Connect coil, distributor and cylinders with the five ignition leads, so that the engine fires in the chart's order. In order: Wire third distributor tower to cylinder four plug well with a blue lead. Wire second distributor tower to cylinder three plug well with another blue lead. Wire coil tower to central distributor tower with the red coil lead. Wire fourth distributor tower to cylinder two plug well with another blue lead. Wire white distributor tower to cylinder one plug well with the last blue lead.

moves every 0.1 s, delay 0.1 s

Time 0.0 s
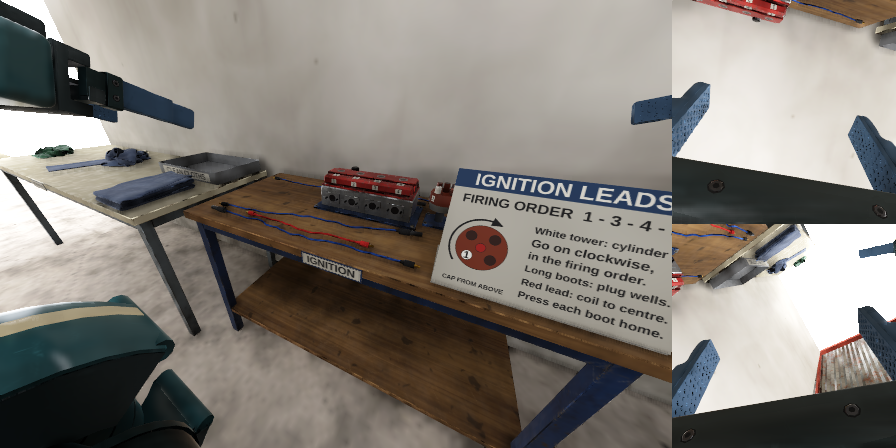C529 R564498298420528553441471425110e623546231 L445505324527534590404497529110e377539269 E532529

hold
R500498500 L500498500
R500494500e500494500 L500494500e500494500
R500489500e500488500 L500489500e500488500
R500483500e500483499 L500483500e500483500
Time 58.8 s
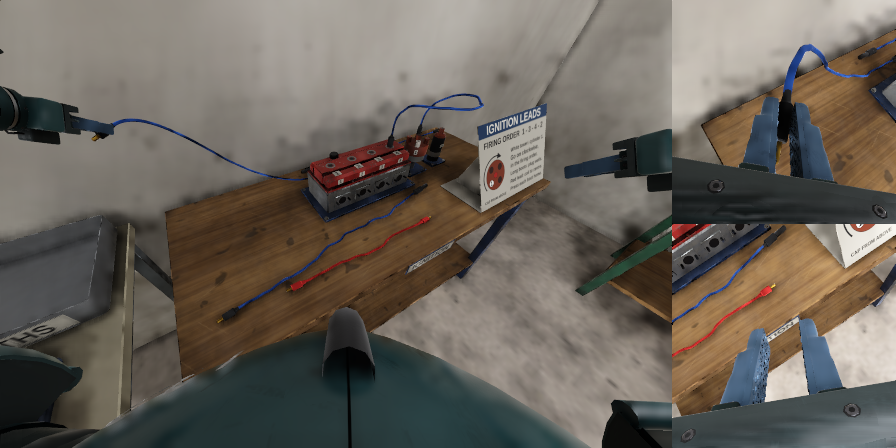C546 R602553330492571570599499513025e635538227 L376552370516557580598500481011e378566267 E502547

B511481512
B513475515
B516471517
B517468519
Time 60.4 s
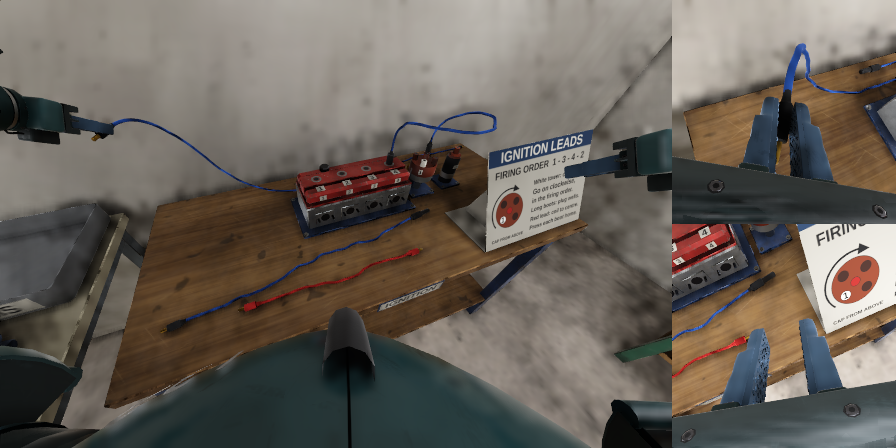C546 R602553330491571570599500513025e635538227 L376552370516557580598500481011e377566267 E502547

B502494503
B504488506
B505482510
B507477513
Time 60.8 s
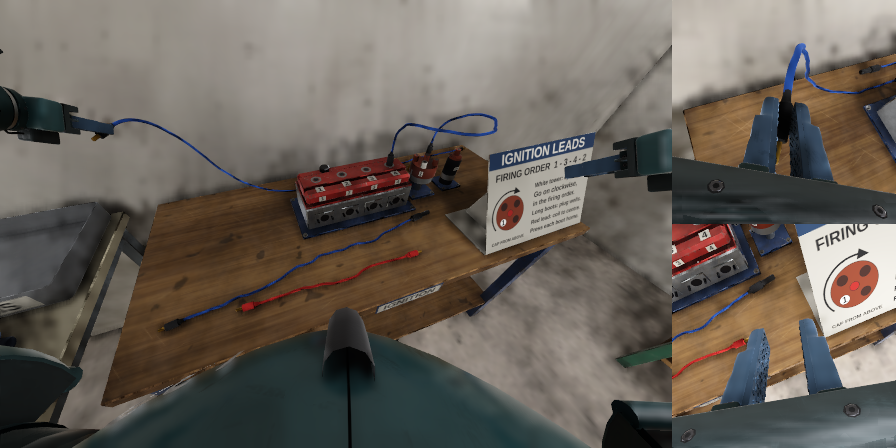C546 R602553330492571570599500512025e635538227 L376552370516557580598500481011e377566267 E502547

B509473515
B510469517
B511466519
B511465520
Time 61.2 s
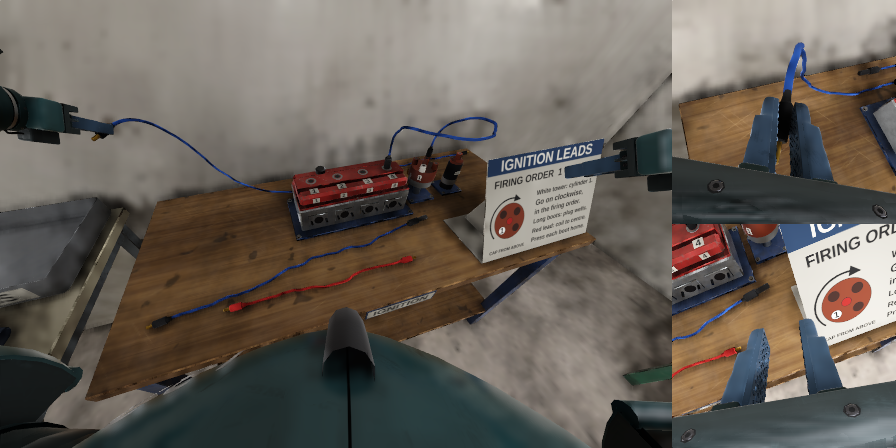C546 R602553330492571570599500512025e635538227 L376552370516557580598500481011e377566267 E502547

B511464520
B512464521
B512464520
B511466519
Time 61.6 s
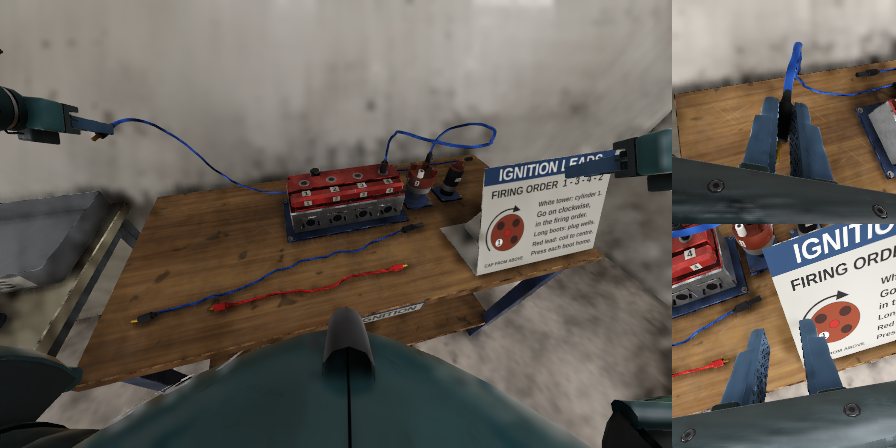C546 R602553330491571570599500512025e635538227 L376552370516557580598500481011e377566267 E502547

B510469517
B509473516
B507477513
B505481511
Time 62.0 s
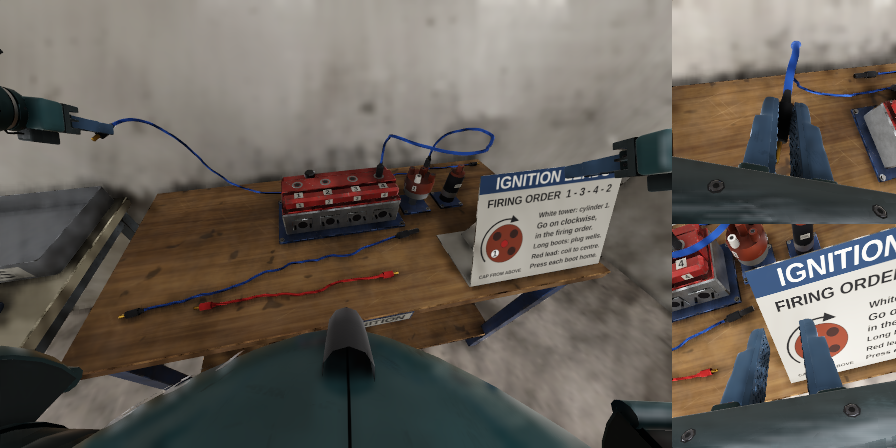C546 R602553330491571570599500513025e635538227 L376552370516557580598500481011e377566267 E502547

B504487507
B503493504
B501497502
B500496503
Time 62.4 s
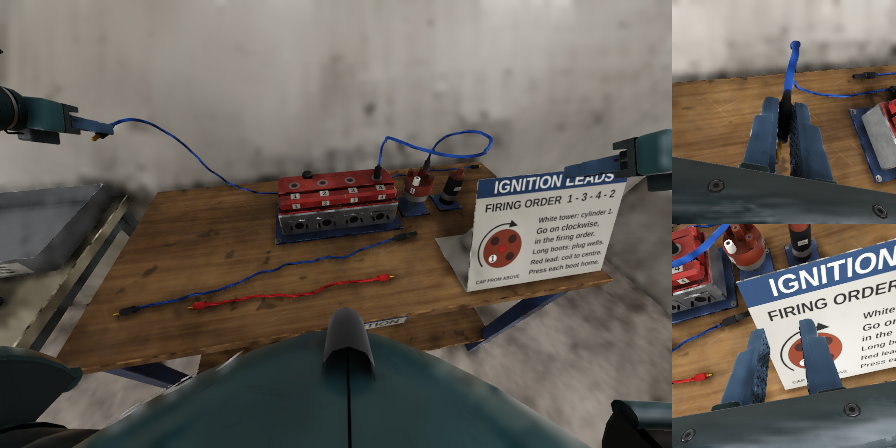C546 R602553330491571570599500513025e635538227 L376552370516557580598500481011e377566267 E502547

B501491505
B502485508
B502479511
B503474513
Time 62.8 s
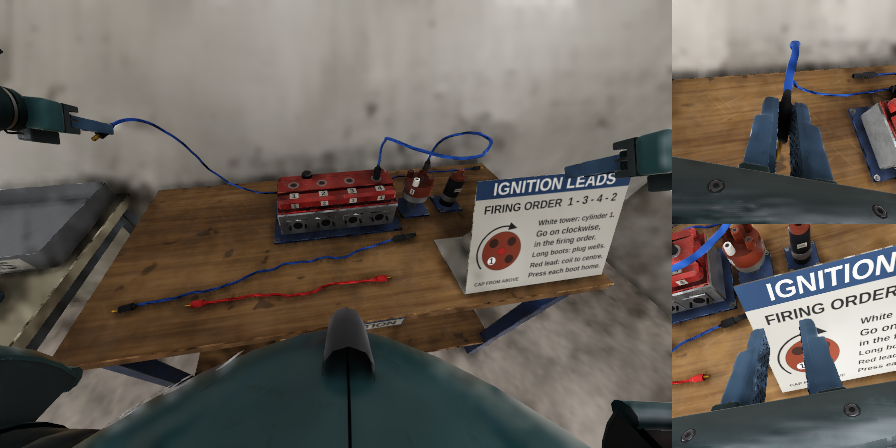C546 R602553330492571570599500512025e635538227 L376552370516557580598500481011e377566267 E502547

B503471515
B504468517
B504466519
B504464520
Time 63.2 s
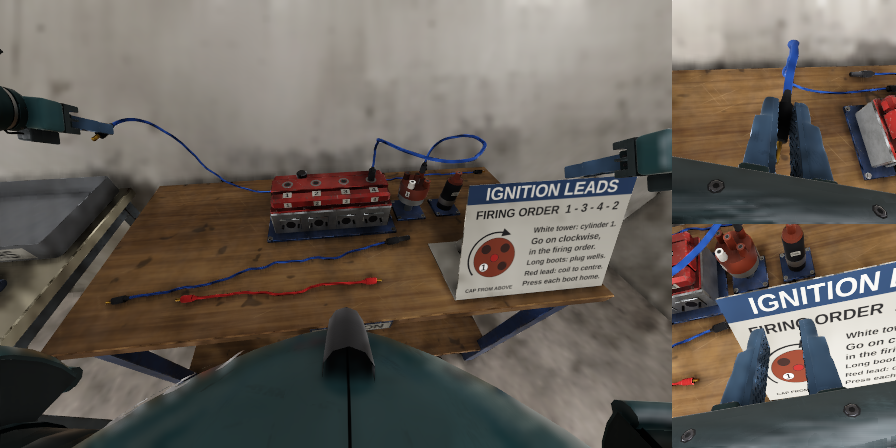C546 R602553330492571570599500512025e635538227 L376552370516557580598500481011e377566267 E502547

B504463520
B505463520
B505465519
B504466519
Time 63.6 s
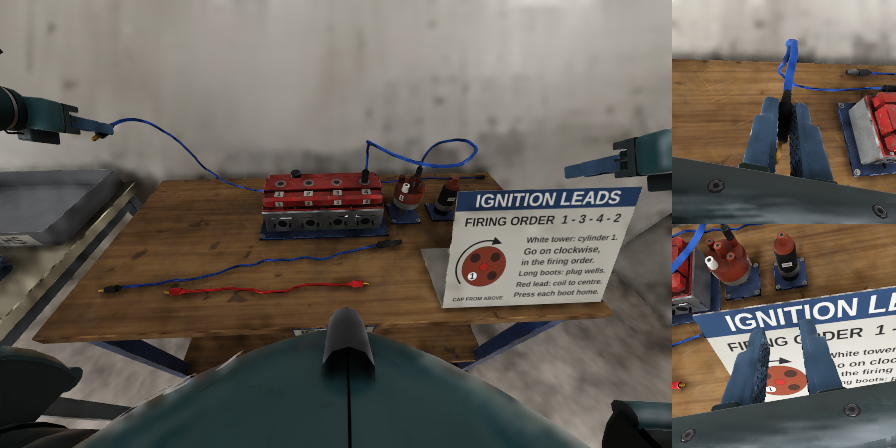C546 R602553330491571570599500513025e635538227 L376552370516557580598500481011e377566267 E502547

B503469517
B503473515
B503477512
B502482510
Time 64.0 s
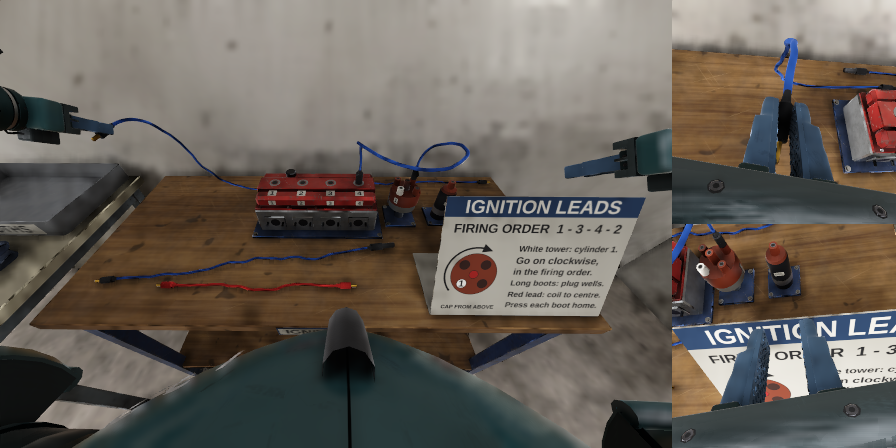C546 R602553330491571570599500513025e635538227 L376552370516557580598500481011e377566267 E502547

B501487507
B501493504
hold
hold
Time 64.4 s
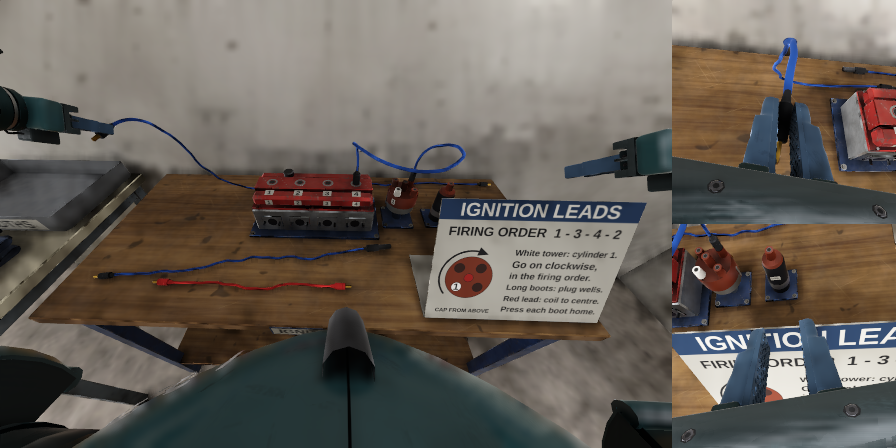C546 R602553330491571570599500513025e635538227 L376552370516557580598500481011e377566267 E502547

hold
hold
hold
hold
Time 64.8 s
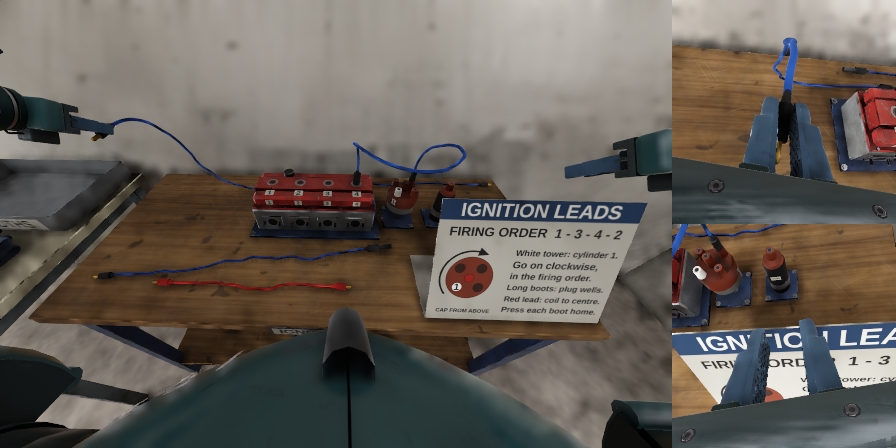C546 R602553330491571570599500513025e635538227 L376552370516557580598500481011e377566267 E502547

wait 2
L502498501
L505495503501499500500
L508490506503499499500
L511486508504498499500e500495504
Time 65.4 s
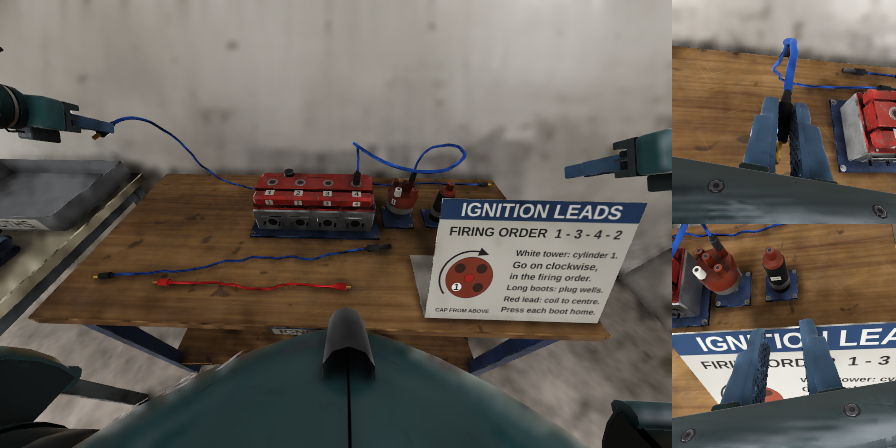C546 R602553330491571570599500513025e635538227 L378551371515557581598500482011e378566268 E502547

L514481509504497499500e498490504
L514477509505496500500e497488504
L514475509506495499500e497487504
L513473508506494499500e496485502
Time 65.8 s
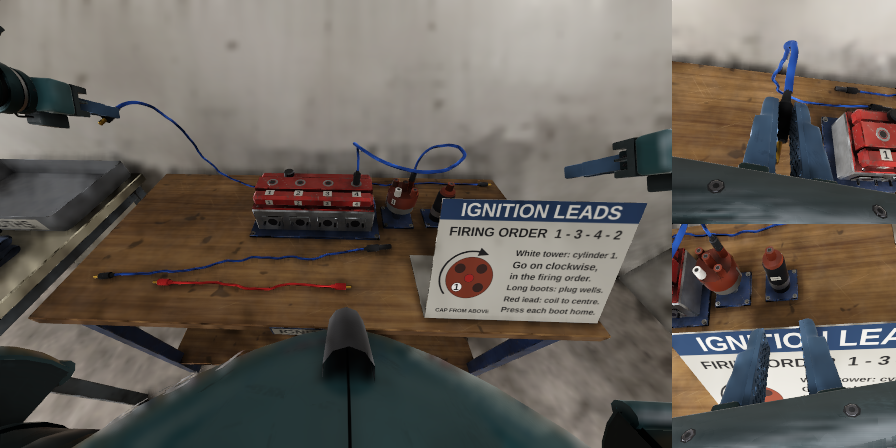C546 R602553330491571570599500512025e635538227 L383542375511551585599500487011e377561270 E502547

L511472506507493500500e495482501
L510471505507492500500e495480501
L508470503507491499500e495479500
L506469502507491500500e496478501
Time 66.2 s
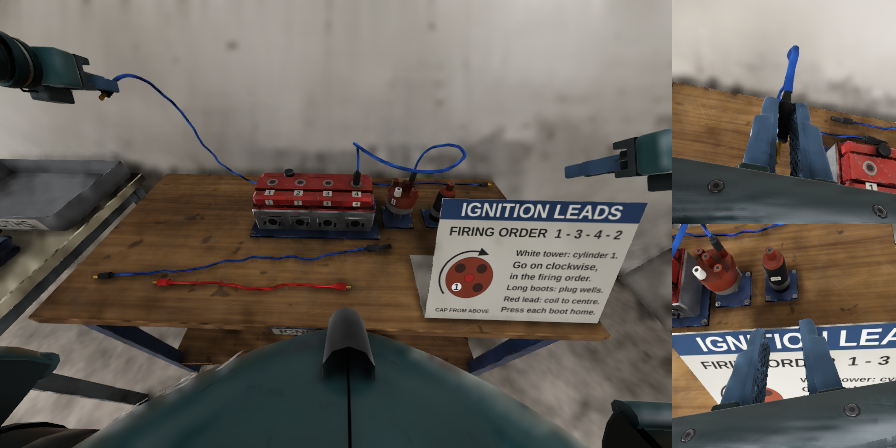C546 R602553330491571570599500512025e635538227 L388530378502543590600500498011e375552271 E502547

L503469500507490500500e497477502
L501469498506489500500e498479502
L499469496506488501500e499478503
L498469495507488501500e499478502
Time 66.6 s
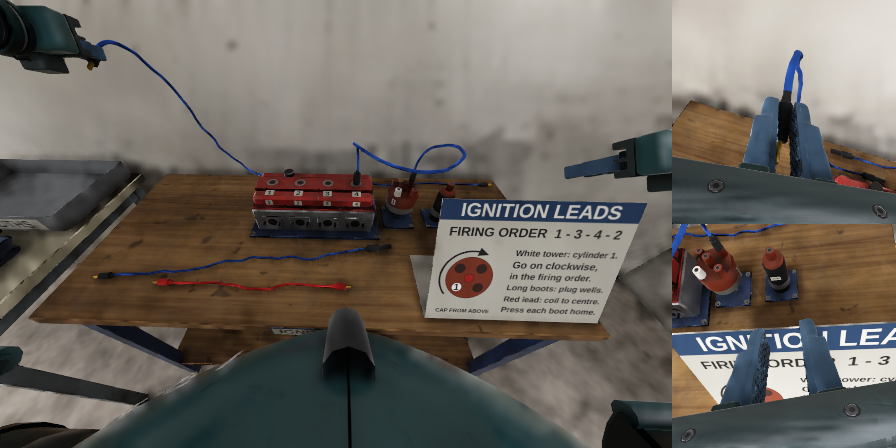C546 R602553330491571570599500512025e635538227 L390517377488535593599499513011e374543272 E502547

L496469493507488501500e499479502
Re500500500 L494469491506487502500e501479502
L493469490506486502500e502477502
L491468488506486502500e502478501
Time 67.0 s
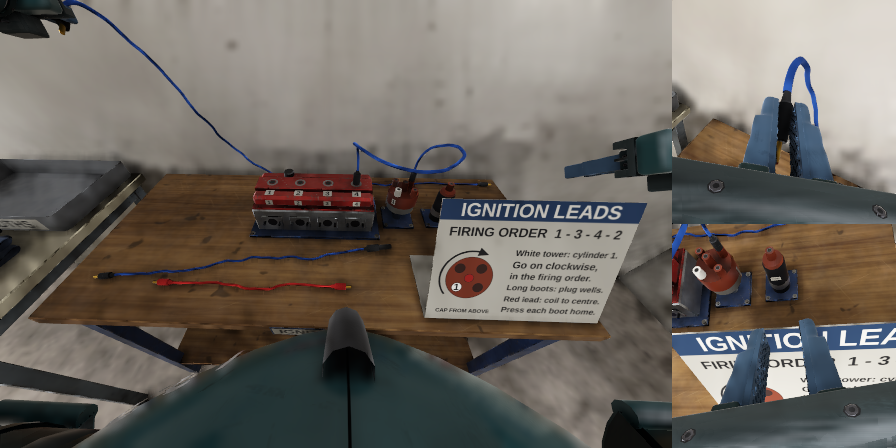C546 R602553330491571570599500513025e635538227 L388504374470526592595500532011e374534272 E502547

L490468486506486503500e502479500
L488469484506486503500e502477498
L488469483506486503500e502478497
L487470482505486503500e503478497
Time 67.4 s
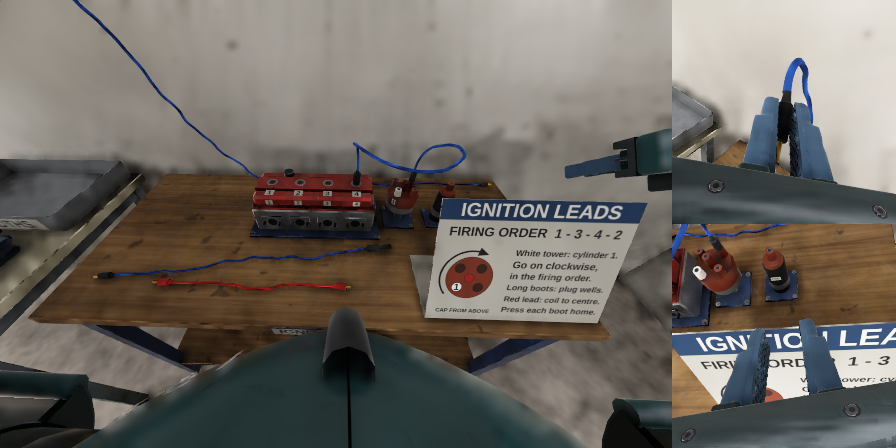C546 R602553330491571570599500513025e635538227 L383491368451517585586499550011e375524272 E502547

L487471481505487504500e503479496
L487472479505487504500e502480493
L487474478504488504500e502481493
L487475479504488504500e502482492
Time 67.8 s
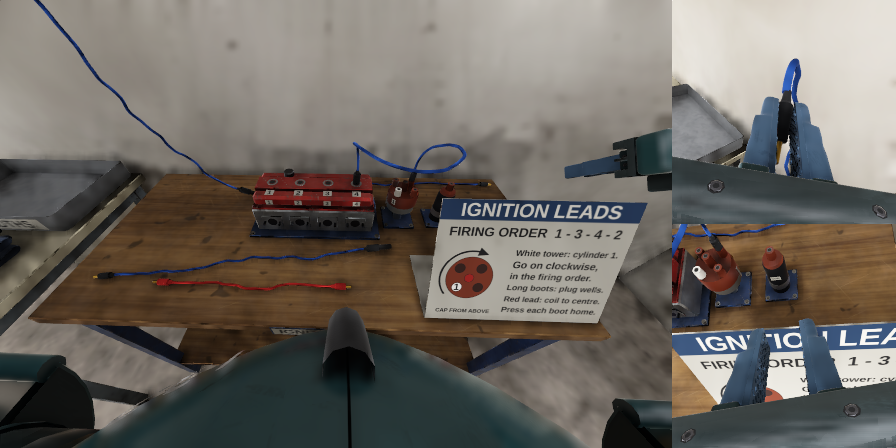C546 R602553330491571570599500513025e635538227 L378478360434508575575500566011e376516269 E502547

L487478480503489503500e502483491
L488480480503490503500e501486490
L489482480503492503500e500490491
L490485482502493503500e500491491
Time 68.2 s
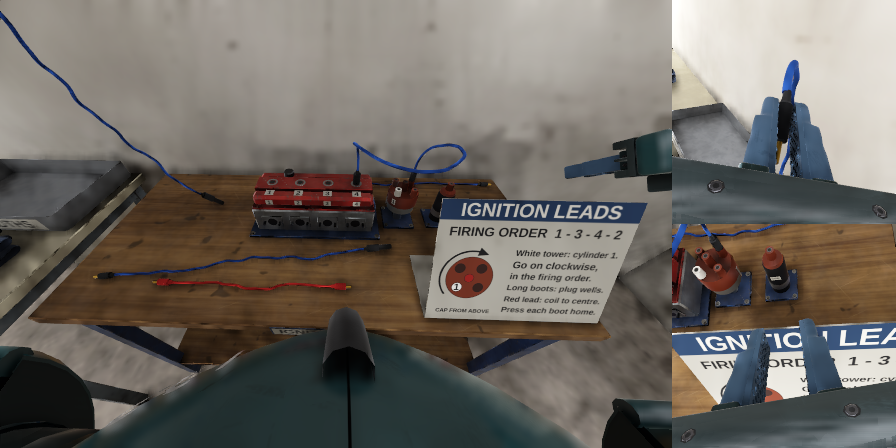C546 R602553330491571570599500513025e635538227 L373469351423502564564500577011e377510265 E502547

L491487485502494503500e500492492
L493489488502495502500e500493493
L494492490501496502500e500495494
L496494492501497501500e500497496
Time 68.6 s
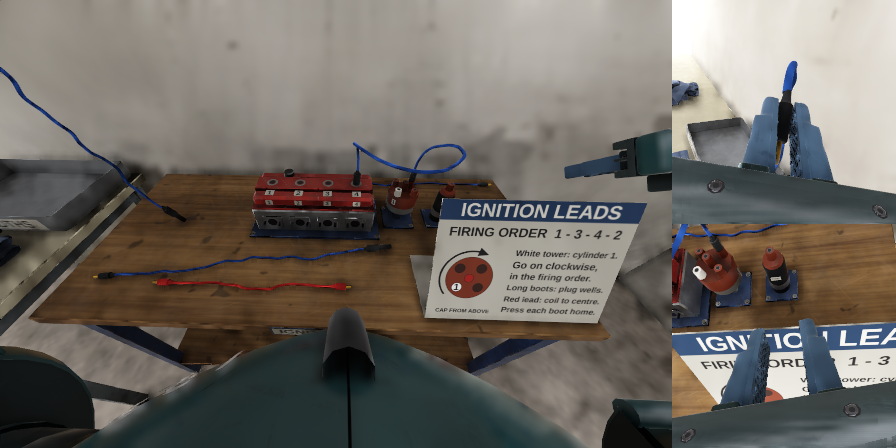C546 R602553330491571570599500513025e635538227 L369464345418498558558500582011e377507262 E502547

L498496495501498501500e500498498
L499498498
hold
hold
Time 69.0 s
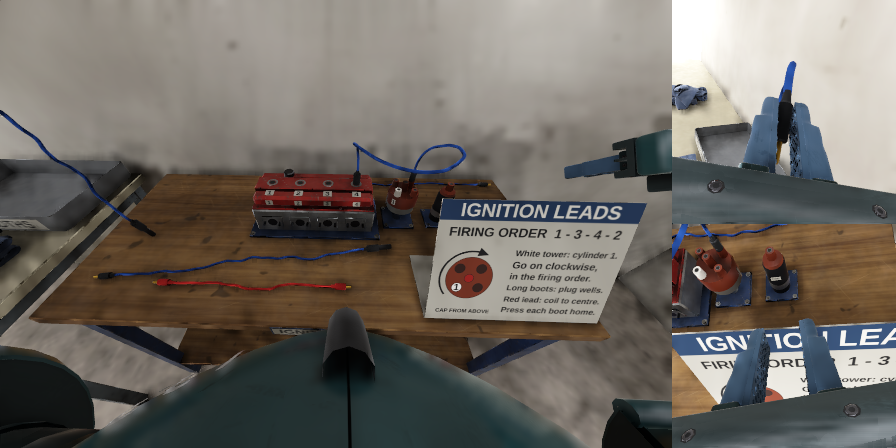C546 R602553330491571570599500513025e635538227 L368463343417496556556500583011e377506261 E502547

hold
hold
hold
hold
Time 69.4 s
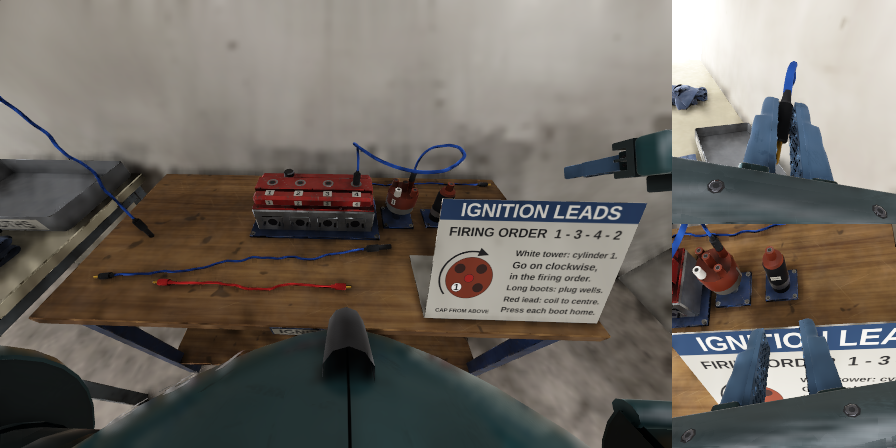C546 R602553330491571570599500513025e635538227 L368463343417496556556500583011e377506261 E502547

hold
hold
hold
hold
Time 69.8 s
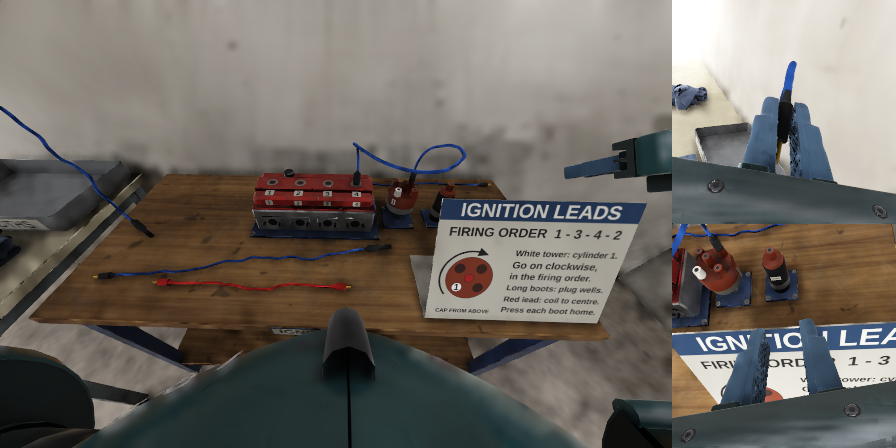C546 R602553330491571570599500513025e635538227 L368463343417496556556500583011e377506261 E502547

hold
hold
hold
hold
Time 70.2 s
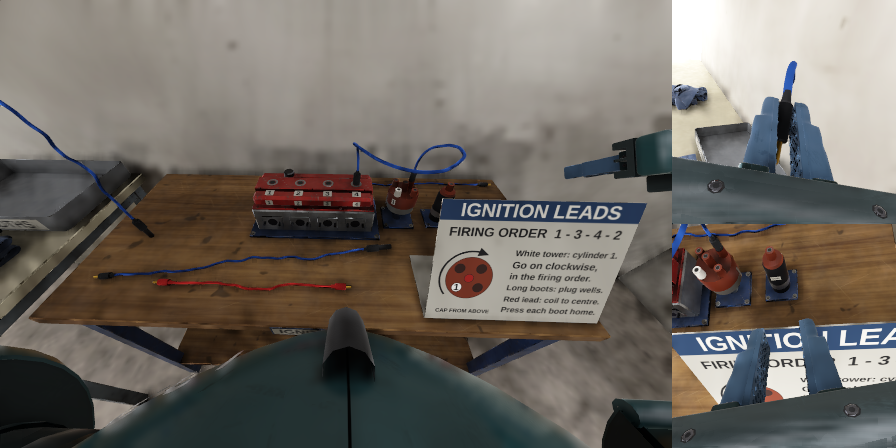C546 R602553330491571570599500513025e635538227 L368463343417496556556500583011e377506261 E502547

L507504499499500499500
L515510498499500498500
L527518497498499497500
L537526495497498495500
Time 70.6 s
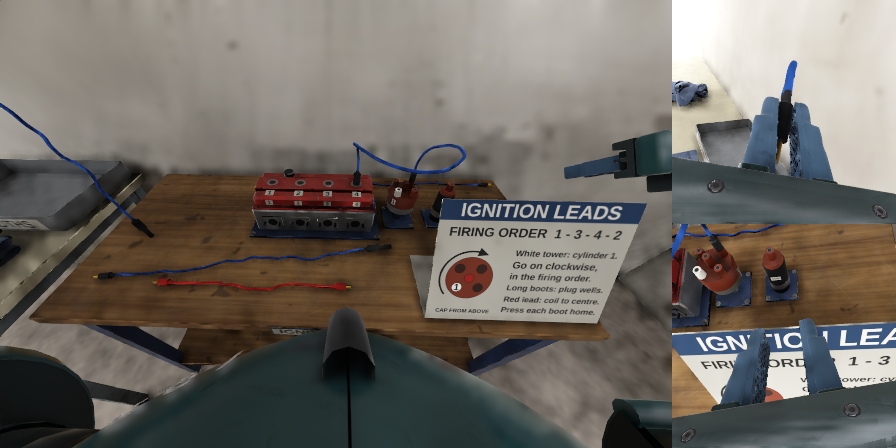C546 R602553330491571570599500513025e635538227 L372466343417499556556500583011e377506263 E502547

L544529494496498494500e511489511
L545531494496498494500e513488513
L543530494497498494500e516480508
L540529496497499494500e520467497
